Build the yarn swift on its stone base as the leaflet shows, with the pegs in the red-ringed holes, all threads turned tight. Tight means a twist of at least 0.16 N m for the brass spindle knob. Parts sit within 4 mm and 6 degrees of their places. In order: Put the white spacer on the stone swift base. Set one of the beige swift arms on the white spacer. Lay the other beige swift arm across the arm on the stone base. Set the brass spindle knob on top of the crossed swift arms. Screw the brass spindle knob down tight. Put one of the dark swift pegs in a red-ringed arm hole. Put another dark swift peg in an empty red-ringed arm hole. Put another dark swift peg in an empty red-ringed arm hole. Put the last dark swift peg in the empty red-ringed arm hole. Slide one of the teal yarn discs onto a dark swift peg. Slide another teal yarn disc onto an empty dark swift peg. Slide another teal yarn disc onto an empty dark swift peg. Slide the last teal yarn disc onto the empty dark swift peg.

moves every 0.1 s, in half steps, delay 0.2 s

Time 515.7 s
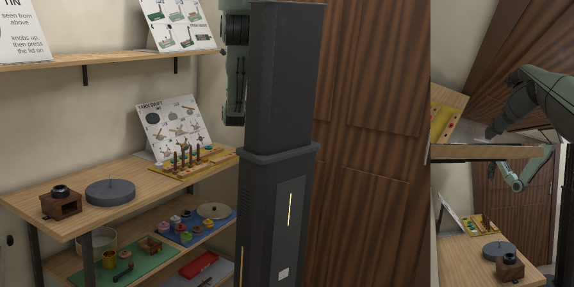C518 R545581715500600505575496566115t519487648i527625649m505626650r484626645e524591634

hold
B495500500
B483500500
B470500500
B463500500
B464500500
B472500500
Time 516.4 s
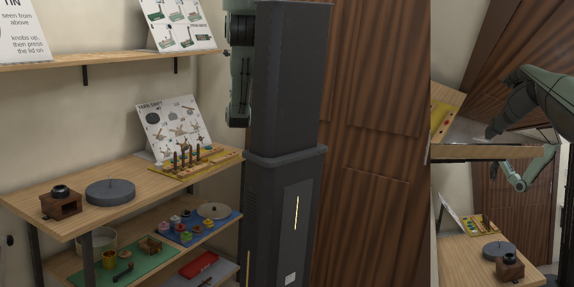C518 R550581709501600505575496566115t519487648i527625649m505626650r484626645e528591628

B486500500
hold
hold
hold
hold
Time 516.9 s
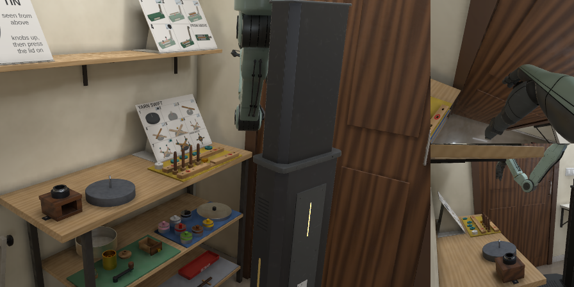C518 R557581701500600506575496566115t519487648i527625649m505626650r484626645e535591619

hold
hold
hold
hold
R500506500e500508500
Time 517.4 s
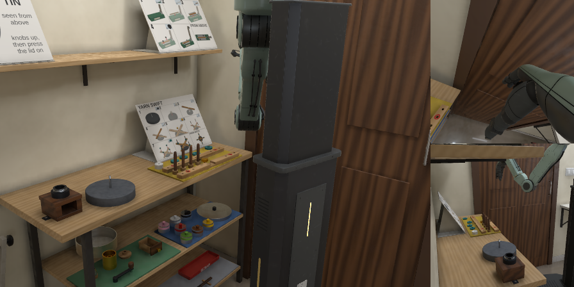C518 R557581700500600506575496566115t519487648i527625649m505626650r484626645e535591619

R502520498e500522500
R500536498e500536500
R500548500e500544496
R498552502e500546492
R500544500e500542496
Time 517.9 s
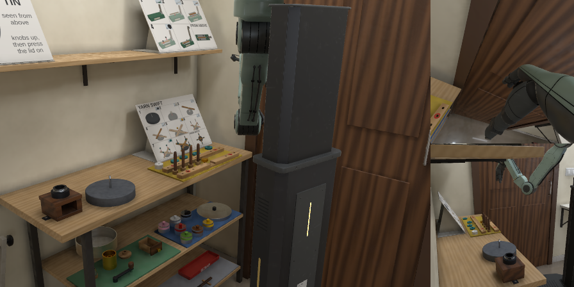C518 R557587700500600505575496566115t519487648i527625649m505626650r484626645e535595619

R500540498e500540498
R500538498e500538500
R500536500e500538502
R500538500e500540502
R500536500e500540504
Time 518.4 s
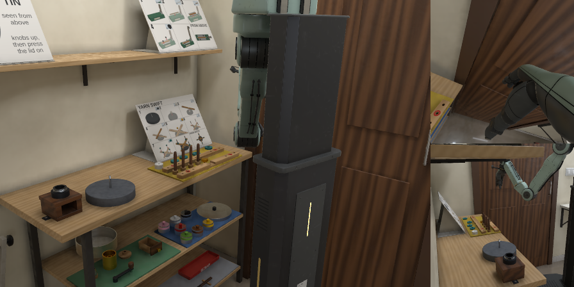C518 R557599700500600505575496566115t519487648i527625649m505626650r484626645e535607618

R500526500e500532508
hold
hold
hold
hold
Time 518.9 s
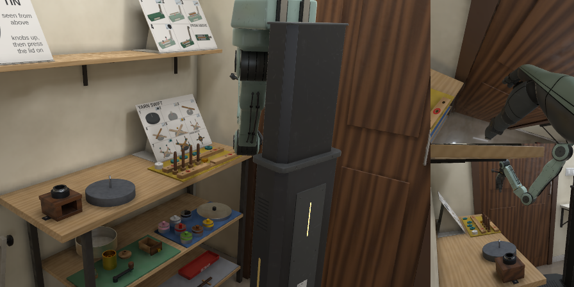C518 R557606700500600505575496566115t519487648i527625649m505626650r484626645e535616619

hold
Rm500499500
Ri498500500m500482499r500490501
Ri495500500m500452485r500456495
Ri493500499m502436458r502427464
Rm503450445r503439441
Rm503477458r503471447
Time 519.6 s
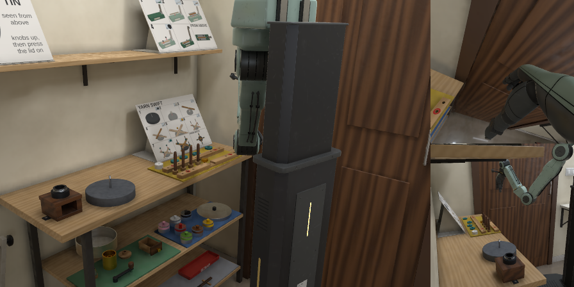C518 R557606701500600505575496566107t519487648i525625649m505602647r484609646e535616619

Rr501495473
Rr500500490
Rr500500495
Rt500501500i500493502
R492502500500498498500t500504501i500489502
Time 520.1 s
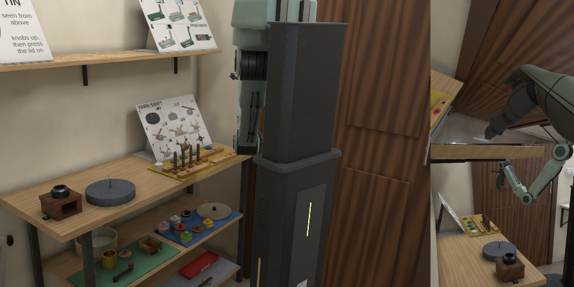C518 R557606701500600505575496566082t520487647i520625648m508552590r486548583e535616619

R482504501500496498500t500507501i500487501
R462510502498494496500t500509501i500489500
R442516503496492492500t500511500i500490500
R422522501496488490500t500511500i500490500
R406526502495484488500t500511500i500489500
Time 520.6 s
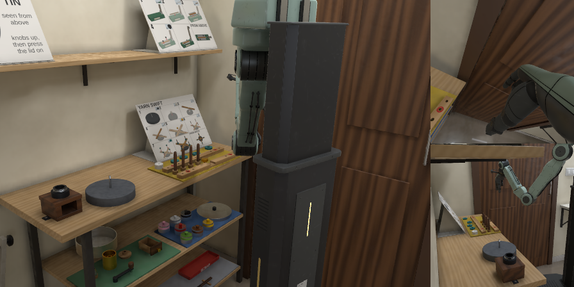C518 R553607701502600505573495568067t520494649i520610650m508552590r487548580e533616618

R400528502493484488500t500510500i500489500
R400526500493484488500t500511500i500495500
R400528500495482488500t500511500i500496500
R398530498495482486500t500504500i500494500m500500499r500500499
R398530496493482486500t500499500i499500500
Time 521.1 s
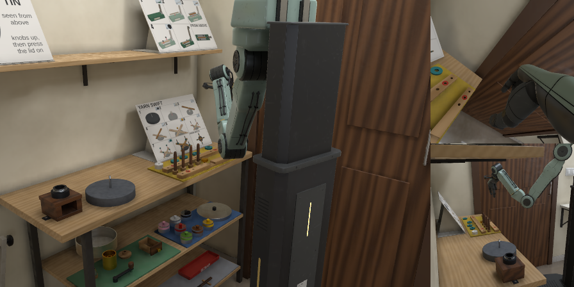C518 R528614701513599501562491578043t520511649i520595650m508552590r487548580e520618614

R400530494493482486500t499500500i499500500
R402532492493480486500t500502500i500499500
R401532490493480486500t501513499i502487499m500500498r500501498
R399532488493478486500t500502500i500501500m499500500r500500501
R401534484493478484500t500501500i500504500r500500501
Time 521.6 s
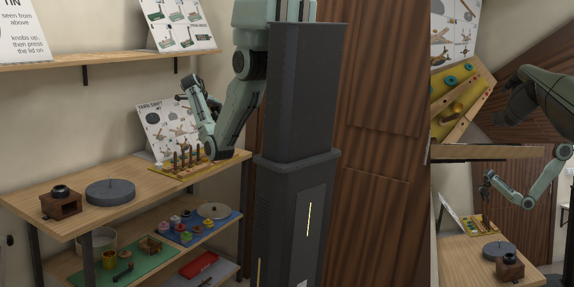C518 R500622700527596498546488588037t519516649i519592650m508552589r487548579e508618609

R403536480491478484500t499496500i499507500
R403536478491476484500m500500501
R405536474491474482500t500499500
R407538470493476482500
R408540466493478486500
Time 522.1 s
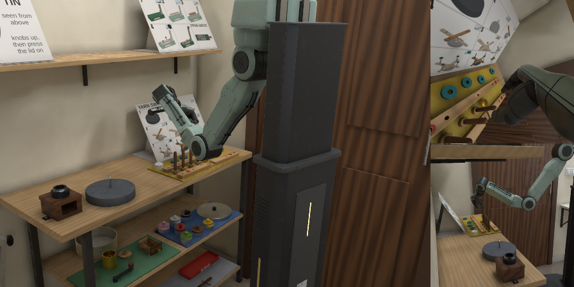C518 R473632695543590499524490597033t519520649i520592650m507552589r487548580e496616605

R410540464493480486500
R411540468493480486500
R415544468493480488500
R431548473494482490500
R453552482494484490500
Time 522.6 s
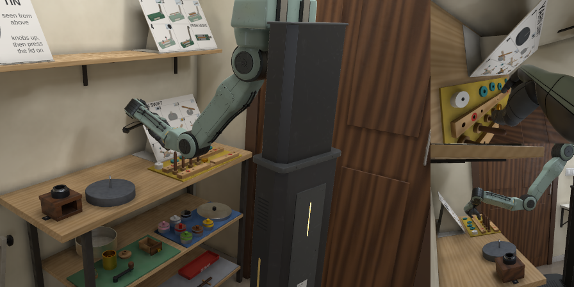C518 R448642686558582503502494600034t519519649i520592650m508552590r487548580e484612600

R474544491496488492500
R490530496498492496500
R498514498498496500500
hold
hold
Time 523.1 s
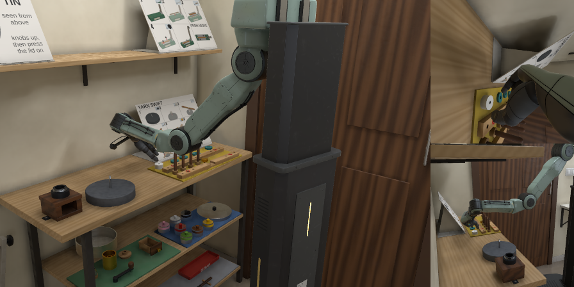C518 R437654681565576507489499599034t519519649i520592650m508552590r487548580e477608598

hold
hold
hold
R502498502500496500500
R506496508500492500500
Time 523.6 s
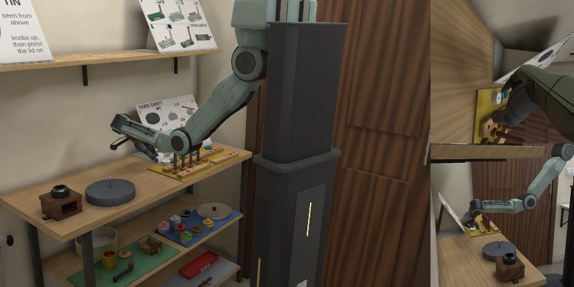C518 R437655681564576508488500599034t519519649i520592650m508552590r487548580e478609598

R519498519500490500500
R527504533500486500500
R532510539500484500500
R530514535502484500500
R521516523502488500500
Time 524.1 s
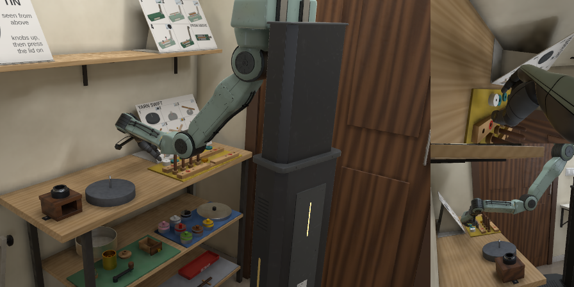C518 R440655686563576513480500598034t519519649i520592650m508552590r487548580e482612598

R510520508500492500500
R508526504
R510532504
R508528502
R506518500
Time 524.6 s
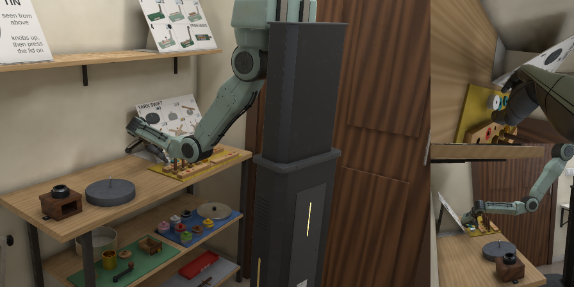C518 R445660691562576519471500596034t519519649i520592650m508552590r487548580e488615598

R502508500
hold
hold
Rt500502500i500499500
Rt500505500i500496500
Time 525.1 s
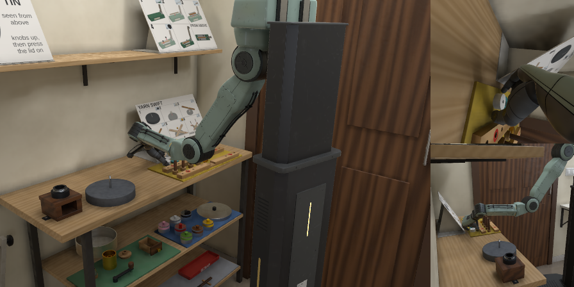C518 R447664692562576519471500596034t519519649i520592650m508552590r487548580e489616597

Rt500505500
Rt500505500i500496500
Rt500504500i500496500
Rt500504500i500496500
Rt500504500i500496500
Rt500504500i500496500
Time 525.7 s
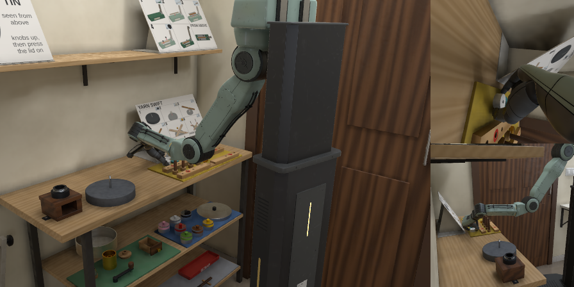C518 R446664692562576519471500596025t520525649i520588650m508552590r487548580e489616597

Rt500504500i500496500
Rt500504500i500496500
Rt500501500i500499500
Rt500506499i500494499m500500498r500500499
Rt501512497i501488497m500500496r500500496
Rt501515496i502485496
Rm500500496r500500496
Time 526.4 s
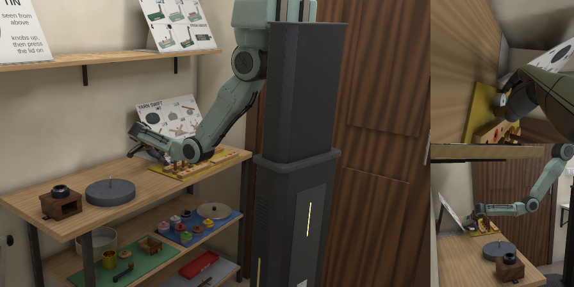C518 R446664692562576519471500596018t520531649i520583650m508552588r487548579e489616597

Rt501515496i502485496m500500496r500500497
Ri502485497m500500496r500500497
Rm500500496r500501497
Rm500500496r500501497
R500498500
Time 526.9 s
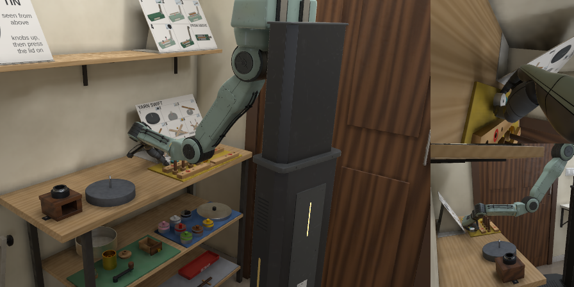C518 R446664692562576519471500596016t520532648i520582650m508552582r487548573e489616597

R500490500m500501497r500501497
R500480500500498500500
R500468498500490500500
R500460492500482500500m500501498r500501498
R491458474500474500500
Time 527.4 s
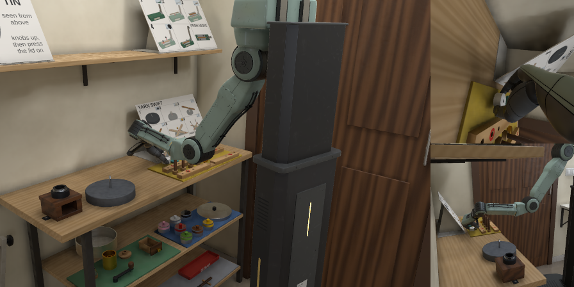C518 R446661692562576520469500595017t520532648i520582650m508553577r487550569e489616597

R480460455500470498500
R471464435500468498500
R465466421500468500500
R462470418500466500500
R464472419500466498500
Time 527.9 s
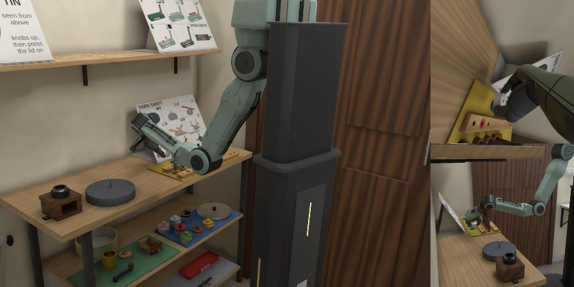C518 R442651683555576534447500585017t520532648i520582650m508554575r487551567e496623588

R464474419500466500500
R464474419498466500500
R464476419498464498500
R464476419500464500500
R464478419500466500500
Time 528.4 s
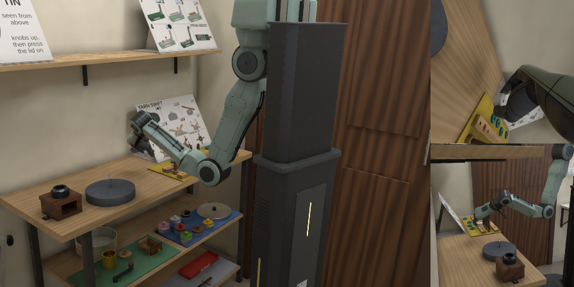C518 R430642658539576553420500560017t520532648i520582650m508554575r487551567e504628576

R465480421498466500500
R465482421498464500500
R465482421498464500500
R465484421498466498500
R462484420498466498500
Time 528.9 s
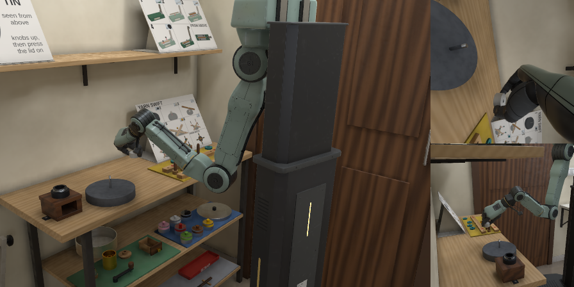C518 R420636636518575563404499529017t520532648i520582650m508554575r487551567e509631569

R462486420498464500500
R463486422498464500500
R465492423498466500500
R467498429498468500500
R478510453498472500500
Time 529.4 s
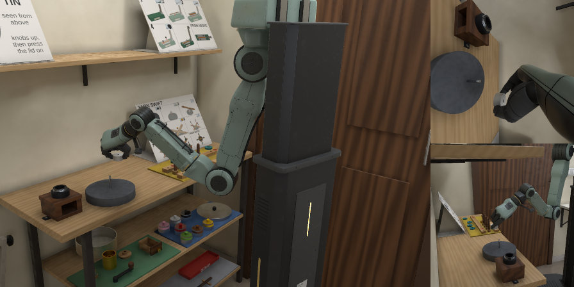C518 R409631614497575566400500495017t520532648i520582650m508554575r487551567e511632566

R489522476498476500500
R498536492498482500500
R500542500498486502500
R502536502
R500524500500498500500
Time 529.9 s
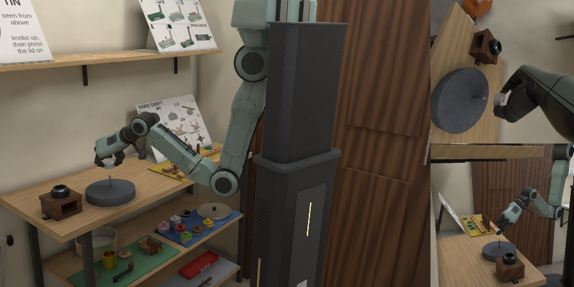C518 R404636605483576563403501474017t520532648i520582650m508554575r487551567e515632564

R500514500
hold
hold
hold
R500504500
R500510498
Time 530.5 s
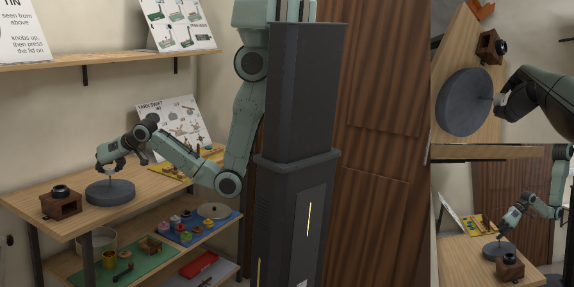C518 R404642605481576562404500471017t520532648i520582650m508554575r487551567e518633564

R500514498
R500514500
R500514500
R500510500
R500506500
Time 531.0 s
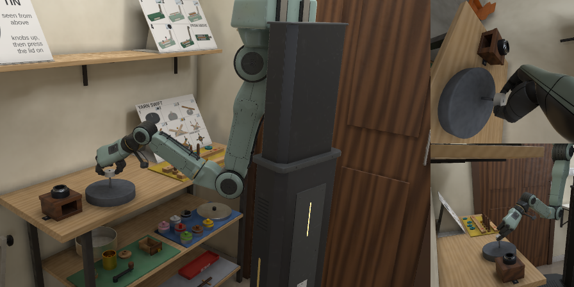C518 R404645605481576562404500471017t520532648i520582650m508554575r487551567e519633563

hold
hold
hold
R500506500
R500514500
R500526500
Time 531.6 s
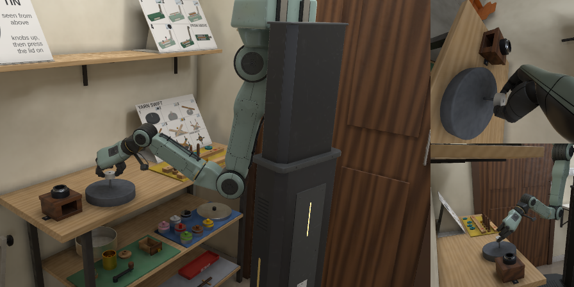C518 R404646605481576562404500471017t520532648i520582650m508554575r487551567e520633563

R500534500
R502536500
R500530500
R500522500
R500514500
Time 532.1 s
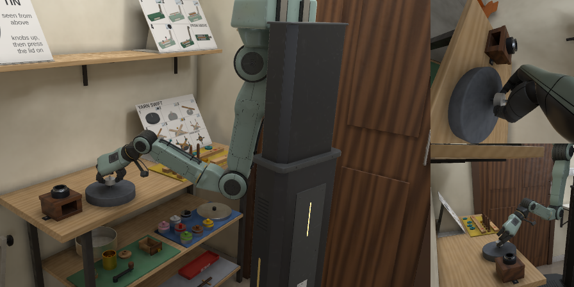C518 R404654605481576562404500471017t520532648i520582650m508554575r487551567e522634563

hold
hold
hold
Rt500507499i501492498
Rt500501500i500499500
Rt500499500i500501500
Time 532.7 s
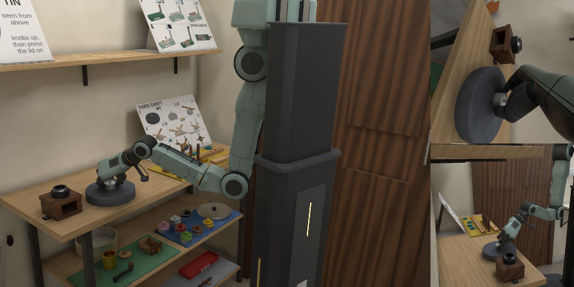C518 R404657605481576562404500471017t520532648i520582650m508554575r487551567e523634562

hold
Rt500499500i500501500
Ri500501500
Rt500495500i499505500m500500501r500500501
Rt500492500i500507500m500499506r500498506
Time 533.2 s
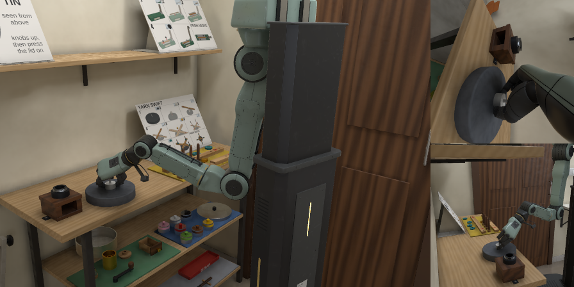C518 R404657605481576562404500471020t519530649i520584650m508554575r487551567e523634562

Ri500505500m500499507r500499506
Rm500500507r500499507
Rm500500507r500499506
Rm500500506r500499505
Rm500499505r500499504
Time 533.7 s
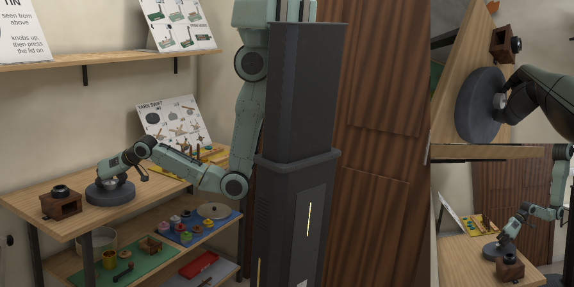C518 R404657605481576562404500471031t519522649i520591650m508553582r487550574e523634562

Rm500500502
R502496498m500500501r500500501
R502490494
R504478490
R503466486
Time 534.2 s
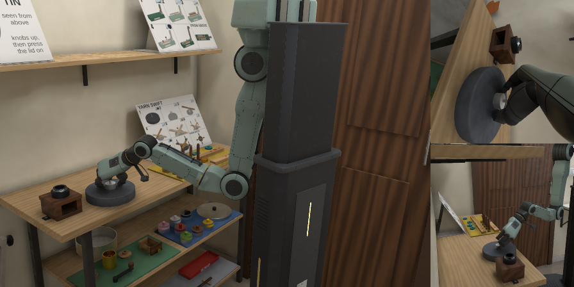C518 R404657605481576562404500471031t519522649i520591650m508552589r487548580e524634562

R503464486
R504474490
R502484496
R500494498
hold
